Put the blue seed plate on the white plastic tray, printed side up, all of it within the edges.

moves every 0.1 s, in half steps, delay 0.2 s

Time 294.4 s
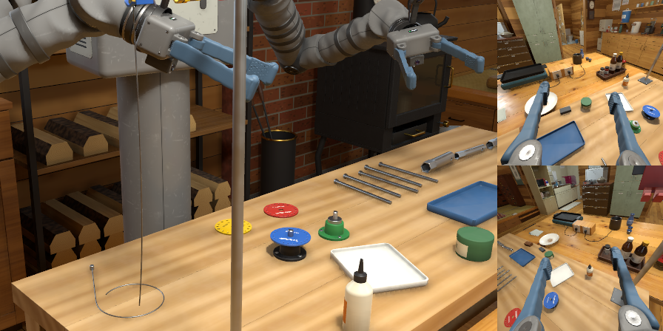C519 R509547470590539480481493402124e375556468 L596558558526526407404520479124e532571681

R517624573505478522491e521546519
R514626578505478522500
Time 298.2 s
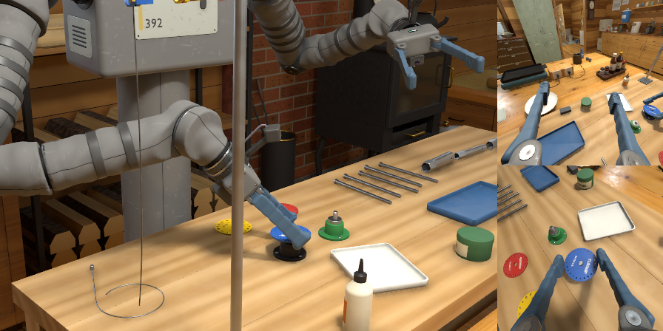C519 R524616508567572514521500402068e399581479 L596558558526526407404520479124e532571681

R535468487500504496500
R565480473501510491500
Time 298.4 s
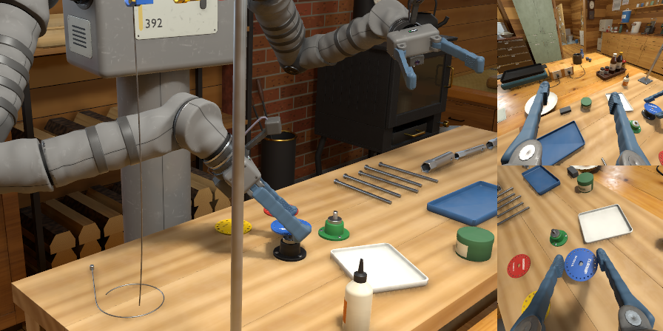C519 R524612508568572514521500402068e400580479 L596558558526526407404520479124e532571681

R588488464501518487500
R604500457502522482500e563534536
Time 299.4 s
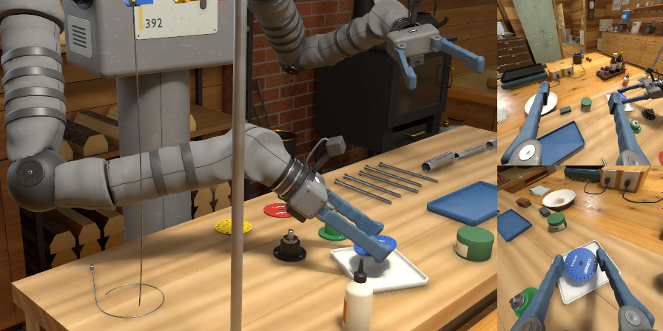C519 R559617494582557496495500400068e422590491 L596558558526526407404520479124e532571681

hold
hold
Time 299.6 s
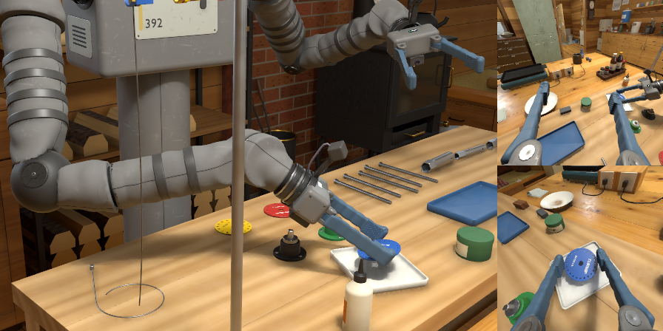C519 R559617494583556495494500400068e422590492 L596558558526526407404520479124e532571681

R500518500
R501532498e497494491
R501538498e498494489
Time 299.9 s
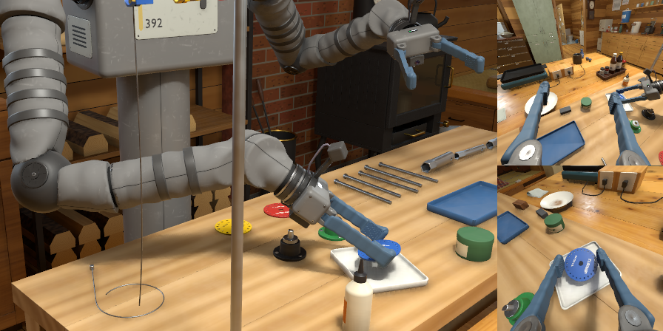C519 R559617494583556495494500400068e422590492 L596558558526526407404520479124e532571681

R499528497
R498516499
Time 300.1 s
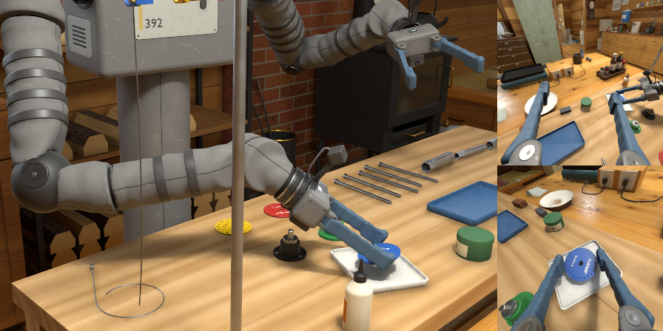C519 R559621494583556495494500400068e422590491 L596558558526526407404520479124e532571681

hold
hold
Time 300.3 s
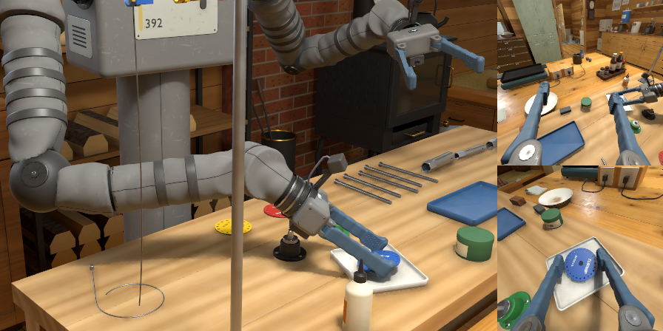C519 R559623494583556495494500400068e422590491 L596558558526526407404520479124e532571681

hold
R500500500500500500510
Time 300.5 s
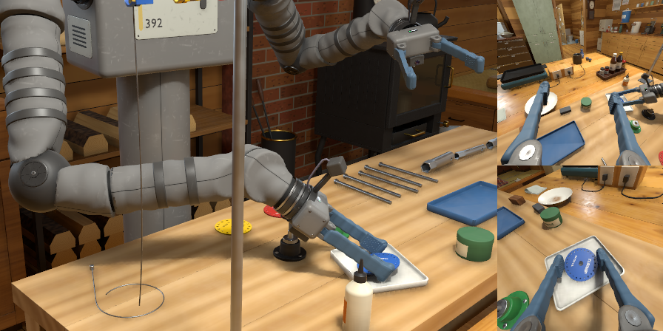C519 R559623494583556495494500400068e422590491 L596558558526526407404520479124e532571681

hold
hold
hold
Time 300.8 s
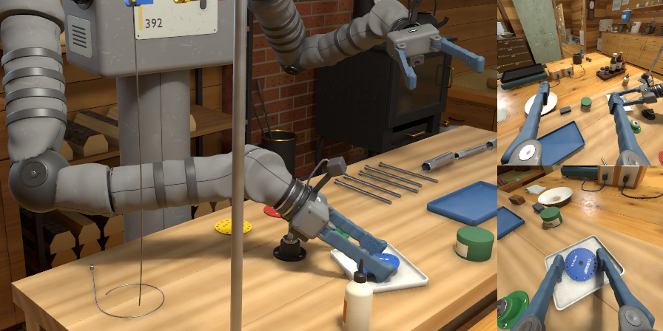C519 R559623494583556495494500400075e422590491 L596558558526526407404520479124e532571681

R500498500
R499484502
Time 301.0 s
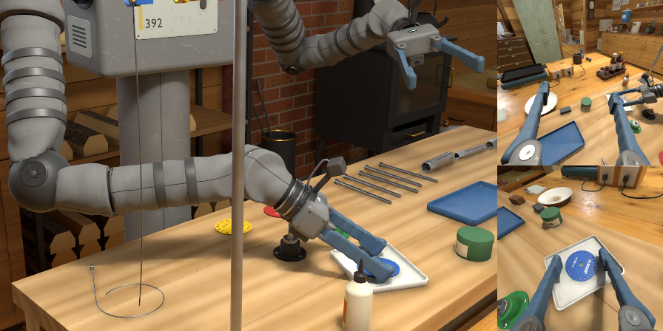C519 R559623494583556495494500400078e422590491 L596558558526526407404520479124e532571681

R496466500501500503515
R486436500500500507500
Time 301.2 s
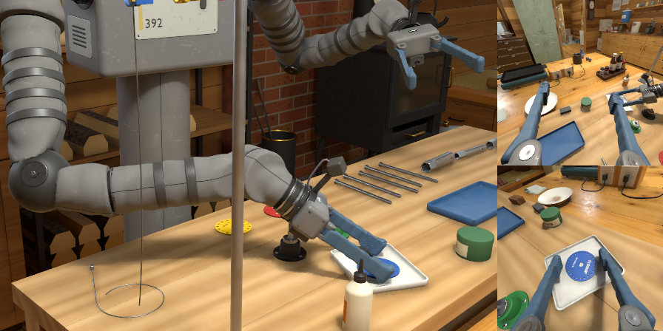C519 R559623494583556495494500400078e422590491 L596558558526526407404520479124e532571681

R470412502501500510519
R452402505500500512500e488474464
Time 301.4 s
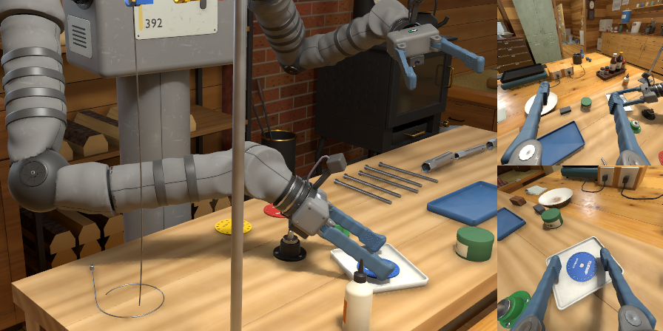C519 R559620494582557495494500400093e422588489 L596558558526526407404520479124e532571681

R440404504500500512515e481474464
R437420505501500510500e477476466
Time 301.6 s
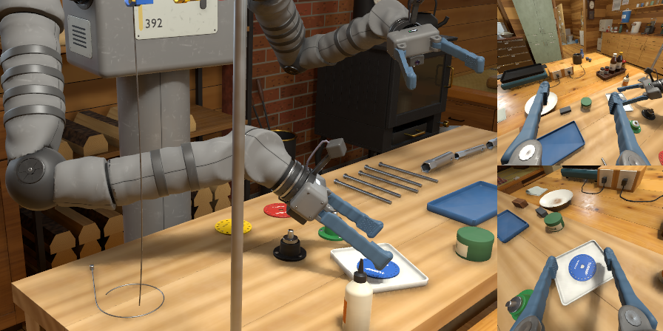C519 R555610494580560495494500400112e421586486 L596558558526526407404520479124e532571681

R443438504502500508500e477476469
R463464502e484484480
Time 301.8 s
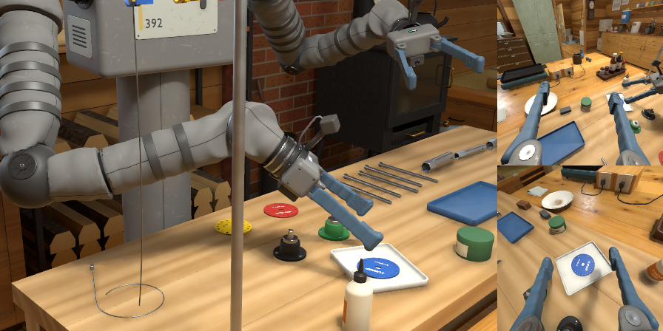C519 R551604494579562495494500400124e419584483 L596558558526526407404520479124e532571681

R481482500e495492490
R494496501501498503500
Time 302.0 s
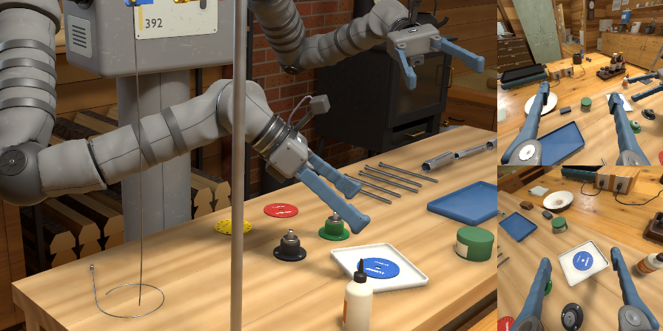C519 R546599495577563495494500400124e417582481 L596558558526526407404520479124e532571681

hold
R500500500
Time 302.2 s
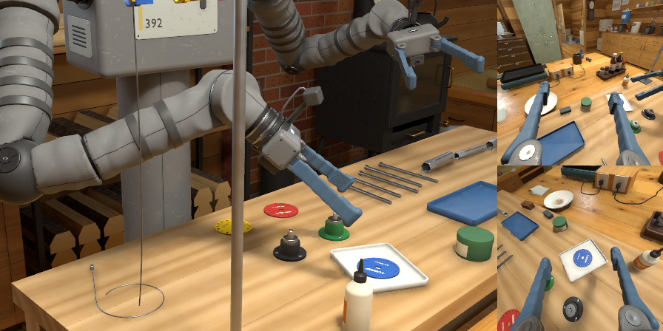C519 R544598495577564495494500400124e417582480 L596558558526526407404520479124e532571681

hold
hold
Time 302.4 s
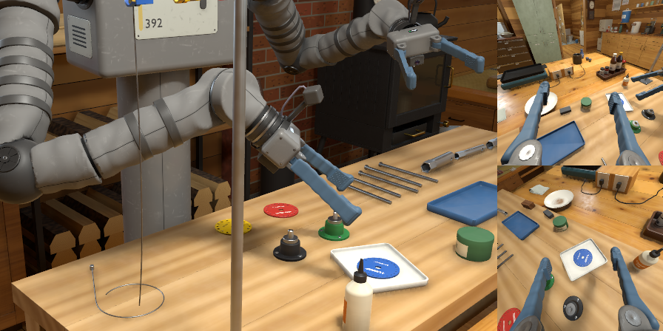C519 R544597495577564496494500400124e417582480 L596558558526526407404520479124e532571681

hold
hold
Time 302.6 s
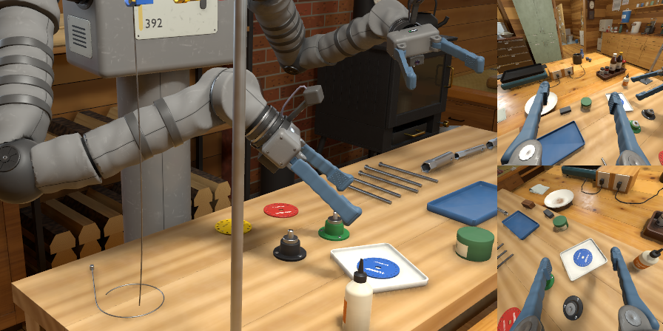C519 R544597495576564496494500400124e417582480 L596558558526526407404520479124e532571681

hold
hold
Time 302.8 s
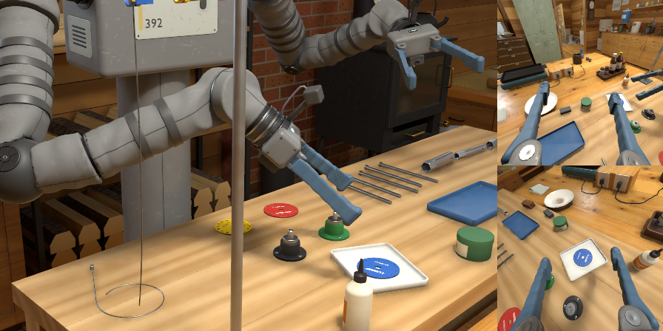C519 R544597495576564496494500400124e417582480 L596558558526526407404520479124e532571681

hold
hold
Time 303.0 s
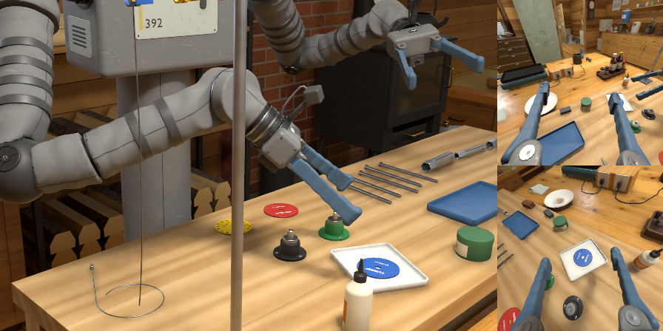C519 R544597495576564496494500400124e417582480 L596558558526526407404520479124e532571681

hold
hold
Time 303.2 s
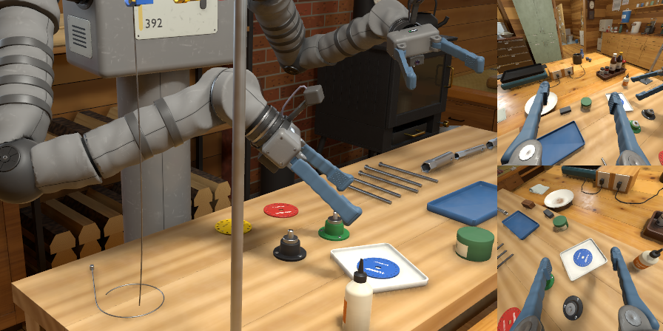C519 R544597495576564496494500400124e417582480 L596558558526526407404520479124e532571681

done
